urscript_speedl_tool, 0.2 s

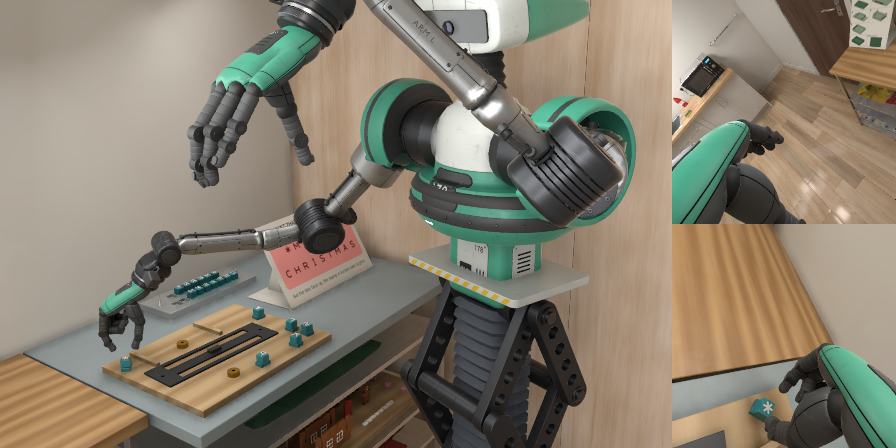R -458 656 1337, 0 100 0, -99 0 -13, 17, tips 16 25 124, 15 69 125, 6 44 74, -10 40 66, -21 39 60. L -87 153 720, 0 100 0, 84 0 54, 96, tips 15 12 123, 21 -106 124, 4 -106 125, -13 -107 122, -28 -104 102. Base. Camera 728, -1 29 96, 100 3 0

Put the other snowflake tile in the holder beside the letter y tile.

speedl(in_tool([0.000, 0.001, 0.002, 0.01, 0.00, -0.02]), a=5) # right
rq_move(210) # right
set_thumb([0.000, 0.000, 0.000]) # right
set_index([0.000, 0.000, 0.000]) # right
set_middle([0.000, 0.000, 0.000]) # right
set_ring([0.000, 0.000, 0.000]) # right
set_little([0.000, 0.000, 0.000]) # right
speedl(in_tool([0.000, 0.000, 0.000, 0.00, 0.00, 0.00]), a=5) # left
rq_move(0) # left
set_thumb([0.000, 0.000, 0.000]) # left
set_index([0.000, 0.000, 0.000]) # left
set_middle([0.000, 0.000, 0.000]) # left
set_ring([0.000, 0.000, 0.000]) # left
set_little([0.000, 0.000, 0.000]) # left
set_base([0.000, 0.000, 0.00])
